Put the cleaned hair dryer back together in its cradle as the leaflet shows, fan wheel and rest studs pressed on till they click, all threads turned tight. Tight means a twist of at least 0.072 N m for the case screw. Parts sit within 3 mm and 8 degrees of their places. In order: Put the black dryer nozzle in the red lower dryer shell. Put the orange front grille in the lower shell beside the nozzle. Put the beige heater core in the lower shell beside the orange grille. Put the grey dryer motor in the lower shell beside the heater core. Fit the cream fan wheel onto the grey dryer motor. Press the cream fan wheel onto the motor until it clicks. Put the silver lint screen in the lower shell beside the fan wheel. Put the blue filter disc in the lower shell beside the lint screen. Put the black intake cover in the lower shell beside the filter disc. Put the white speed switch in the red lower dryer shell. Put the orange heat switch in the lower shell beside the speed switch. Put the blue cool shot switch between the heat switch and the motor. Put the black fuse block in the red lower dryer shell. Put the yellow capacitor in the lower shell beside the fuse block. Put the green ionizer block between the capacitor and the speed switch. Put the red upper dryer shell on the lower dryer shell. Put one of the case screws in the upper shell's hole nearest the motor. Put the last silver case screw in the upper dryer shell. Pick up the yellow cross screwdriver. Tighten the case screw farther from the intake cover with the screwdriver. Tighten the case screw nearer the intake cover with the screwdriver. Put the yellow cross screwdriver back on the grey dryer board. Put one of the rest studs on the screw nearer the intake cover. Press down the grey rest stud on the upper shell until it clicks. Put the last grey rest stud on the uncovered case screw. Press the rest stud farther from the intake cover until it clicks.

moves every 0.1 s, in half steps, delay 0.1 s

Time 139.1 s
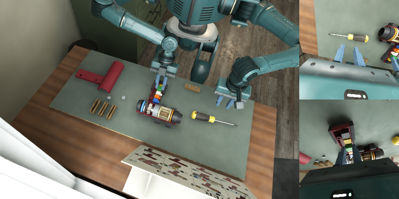C558 R517696384487592462594500466019e457624432 L575674351500600500406500535028e644626382

R500514500
R500506500
hold
hold
R500502500500498500510
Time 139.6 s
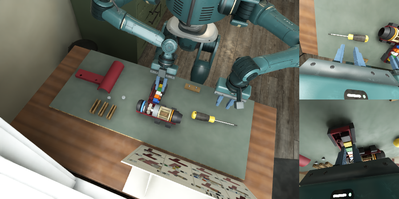C558 R517699384487592462594500466019e457625431 L575674351500600500406500535028e644626382

R500502500500498500509
hold
hold
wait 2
R500484500
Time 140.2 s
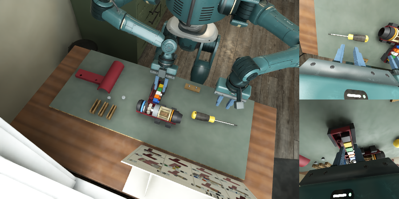C558 R517699384487592462594500467028e457626431 L575674351500600500406500535028e644626382

R496468501500504500532e499476504
R475466506500516494500e480478520
R447474511505530486500e455488540
R418486519507544480500
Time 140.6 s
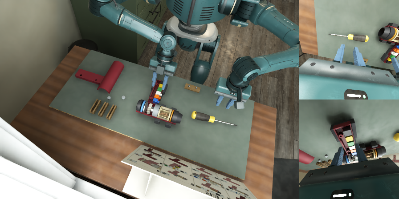C558 R514693385487592463591497460042e455622433 L576674351500600500406500535028e644626382

R401496523508556475500
R391502528510564475500
R388504529511566477500
R386504529511568479500
